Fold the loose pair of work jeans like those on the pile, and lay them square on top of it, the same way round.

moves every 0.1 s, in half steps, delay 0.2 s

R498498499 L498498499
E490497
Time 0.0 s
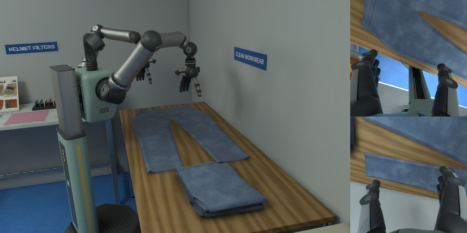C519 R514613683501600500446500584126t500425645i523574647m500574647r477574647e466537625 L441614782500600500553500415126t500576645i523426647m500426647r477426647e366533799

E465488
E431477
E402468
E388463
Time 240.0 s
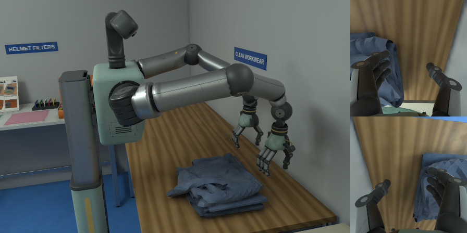C519 R587653529496600499406496465081t500450645i523549646m500549646r477549647e537554482 L573653591496600499600504508081t500550645i523451647m500451646r477451646e512552624

R498484500 L497484504
L498494502r500499500
hold
hold
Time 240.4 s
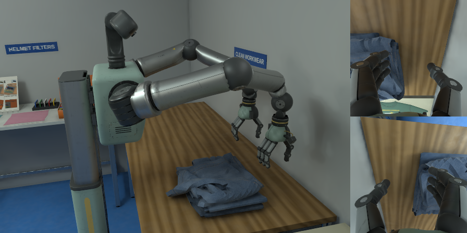C519 R587646528496600499406496465085t500448645i523550646m500550646r477550647e536550482 L573646592497600499600503508085t500552645i523450647m500450646r477450646e510548625

hold
hold
hold
L496498501
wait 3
B498503500
B493513500
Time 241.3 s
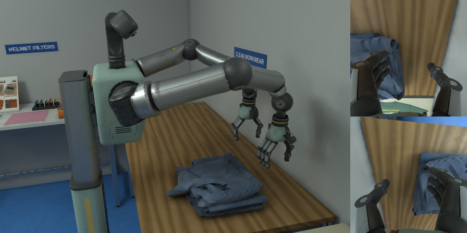C519 R587646528496600499406496465085t500448645i523550646m500551646r477550647e536550482 L573645592496600499600504508085t500552645i523450647m500450646r477450646e510548625

B485526500
R490492508 B478538500
B473546501
B471550501
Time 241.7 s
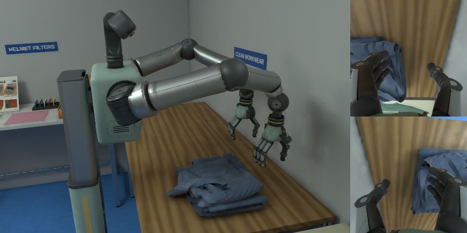C519 R582646533496600500406496465085t500448645i523550646m500551646r477550647e532550486 L568646597496600500600504508085t500552645i523450647m500450646r477450646e506548630

B472548501
B475543500
B480534500
B487523500
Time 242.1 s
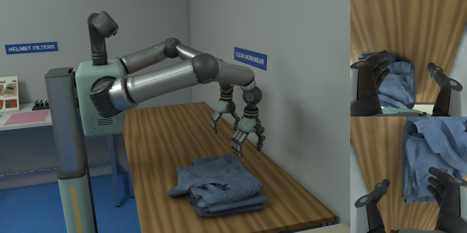C519 R564645554497600499406497465085t500448645i523550646m500551646r477550647e516550504 L549645618497600499600503508085t500552645i523450647m500450646r477450646e490548648

B494510500
hold
hold
hold
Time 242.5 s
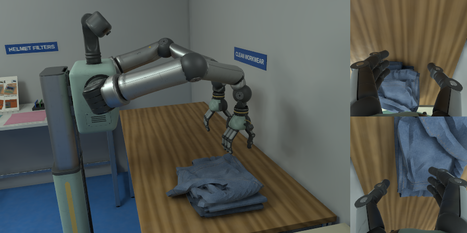C519 R558645561496600499406496465085t500448645i523550646m500551646r477550647e507550514 L543645625497600499600503508085t500552645i523450647m500450646r477450646e481548657

hold
hold
hold
hold
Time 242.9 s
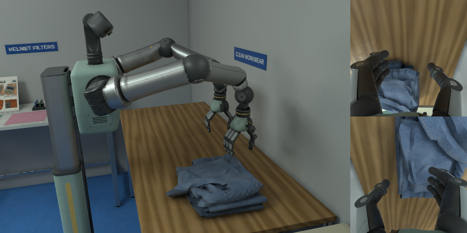C519 R559646559496600499406496465085t500448645i523550646m500551646r477550647e508550513 L544645623496600499600504508085t500552645i523450647m500450646r477450646e482548656

hold
hold
hold
R496490501e503496507 L496490501e503498495
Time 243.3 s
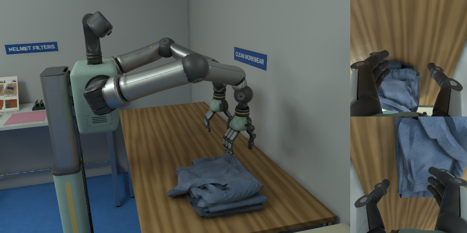C519 R558646560496600499406496465085t500448645i523550646m500551646r477550647e507550513 L544645624496600499600504508085t500552645i523450647m500450646r477450646e481548657

R496476501e503482507 L496476501e503484495
R498462502e502468509 L496462501e503468495
R498450502e502458509 L496452501e501460494
R496442501e500454508 L498442502e499454494
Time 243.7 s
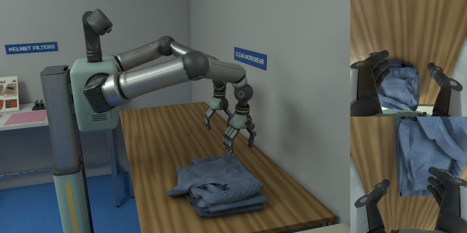C519 R558642560496600499406496465085t500448645i523550646m500551646r477550647e507548513 L544642623496600499600504508085t500552645i523450647m500450646r477450646e482546657

R496448501e500458508 L498448502e502460492
R496458501e502464509 L496458501e504466493
R498460502e502466509 L496462501e503466495
R498458502e502464509 L498460502e503464495
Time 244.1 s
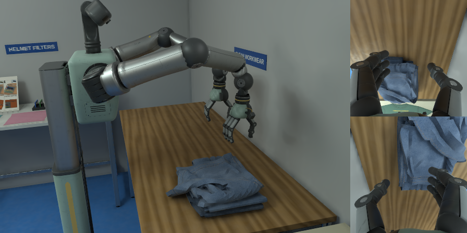C519 R558630560496600499406496465085t500448645i523550646m500551646r477550647e507535513 L544630624497600499600504508085t500552645i523450647m500450646r477450646e481533657

R496460501e502464509 L498460502e503466495
R496460501e503464507 L496460501e503466495
R496466499e505468507 L496466501e505470495
R498480500e504480509 L496480501e506482493
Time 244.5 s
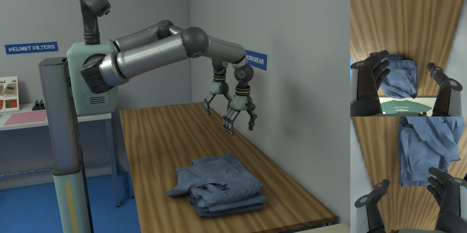C519 R558623560496600499406496465085t500448645i523550646m500551646r477550647e507529513 L544622624497600499600503508085t500552645i523450647m500450646r477450646e481527657

hold
hold
hold
hold
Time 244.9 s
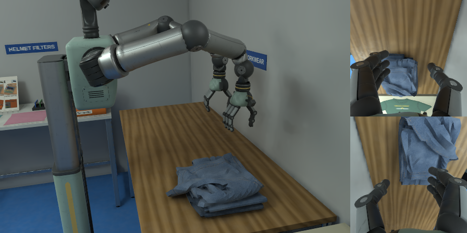C519 R558619560496600499406496465085t500448645i523550646m500551646r477550647e507524513 L544619624496600499600504508085t500552645i523450647m500450646r477450646e482522657

R492496500t500501500i500500501m500499500
R482502496500500498500 L487502501500494500500
R471508494501500496500t500502500i500498500m500498500r500498500 L480508500500488498500t500499500i500501500m500501500r500501500
R457514489501502496500t500504500 L470516498500480498500
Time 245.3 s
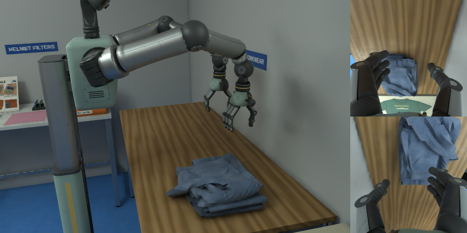C519 R558619560496600499406496465085t500448645i523551647m500550646r477550647e507524513 L544619624496600499600504508085t500552645i523450647m500450646r477450646e481522657

R446516485501502494500t500501500i500499500m500498500 L462518498500474498500t500498500m500502500r500502500
R440520484501500494500t500503500i500497500m500497500r500497500 L457520499500472500500t500497500
R440520484503500495500t500503500 L458522497500472500500t500493500i500503500m500503500r500503500
R442522486503502495500t500499500i500499500r500499500 L462522498500472498500t500501500i500499500m500501500r500501500
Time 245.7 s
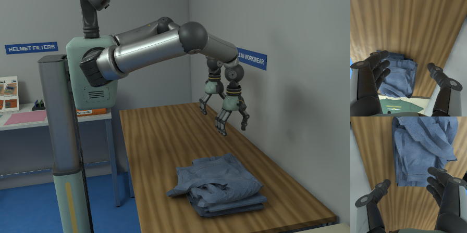C519 R549623557500600500406500466081t500450645i523549647m500549646r477549647e505524504 L537623623498600499597502525083t500551645i523450647m500451646r477451646e481523662

R444522486501502494500t500502500i500497500m500496500r500496500 L464520499500472498500t500498500i500502500m500502500r500502500
R444522486501502494500t500503500i500496500r500496500 L462520498500474500500t500502500m500501500
R446522485501502494500t500504500i500495500m500495500r500495500e488508469 L462520498500474500500t500499500i500501500
R446522487501500496500t500504500i500496500r500496500 L462520498500472498500t500495500i500503500m500504500r500504500
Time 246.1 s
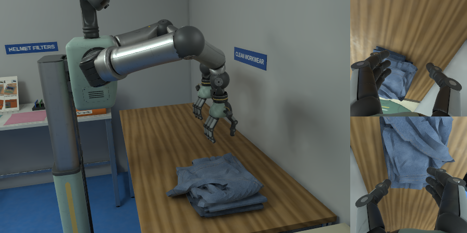C519 R537628553505600502406505467077t500451645i523546647m500545646r477546646e502527493 L530628622499600499590502544079t500549645i523451647m500452646r477452646e480526669

R447520489501500494500t500503500i500495500m500496500r500496500 L464518499500472498500t500498500m500502500r500502500
R448522487501502494500t500503500 L465516499500472500500t500498500i500501500
R449522488503502495500t500505500i500496500m500496500r500496500 L465518499500472500500t500495500i500503500m500503500r500503500
R451524490503500495500t500505500 L466518495500474498500t500499500i500502500m500501500r500501500
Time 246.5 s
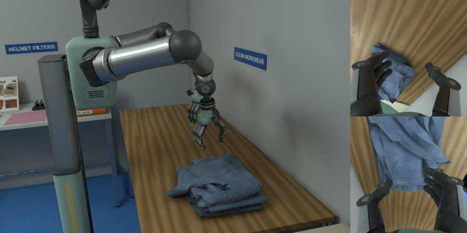C519 R526633550510599503406510468068t500455645i523541647m500541646r477541646e500529486 L522632622500600499578501562075t500547645i523454647m500455646r477455646e479530674

R453524490501500494500t500503500m500498500r500498500 L468516495500474498500t500499500m500502500r500502500
R453524492501502494500t500509500i500495500m500495500r500495500 L468516497500474500500i500501500m500500501r500500501
R455524493501502494500t500502500i500498500m500498500r500498500 L468516497500476500500i500501500m500501500r500501500
R453524492501500494500t500503500 L468516497500478500500
